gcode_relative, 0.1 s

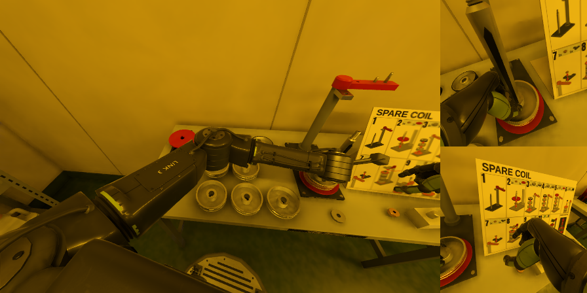R 477 -422 134, 27 31 -91, 88 -47 10, 29, tips 15 16 124, 15 77 126, 6 43 74, -10 41 66, -22 40 59. L 504 -243 60, 9 -40 -91, -98 -22 -1, 17, tips 16 -26 124, 15 -70 125, 7 -45 63, -10 -43 56, -22 -42 51. Base. Head 17 45. Camera 98 20 516, 67 21 -71, 30 -95 0

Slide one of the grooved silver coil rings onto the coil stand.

T1 G91 G1 X0.0 Y0.0 Z0.0 A0.0 B0.0 C0.0 S28.7
T2 G91 G1 X0.2 Y-0.4 Z-0.6 A0.0 B0.0 C0.0 S17.5
T2 M100 (thumb) -0.5 4.8 0.5
T2 M100 (index) -0.7 -4.0 0.5
